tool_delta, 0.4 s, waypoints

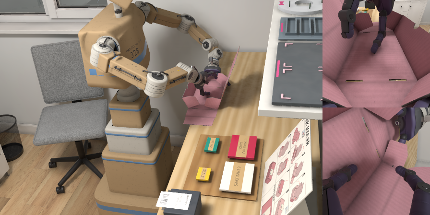R 149 1092 1935, 51 64 58, 50 -76 41, 72, tips 0 -44 146, 0 45 147. L 140 1115 1980, -25 29 -92, -97 -1 26, 126, tips 0 101 127, 0 -103 128. Base. Camera 1140, -6 53 85, 99 11 0

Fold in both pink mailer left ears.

R500493503500500500523t500477498i500500500 L513500496499498501499t500500500i500499500 B500500500
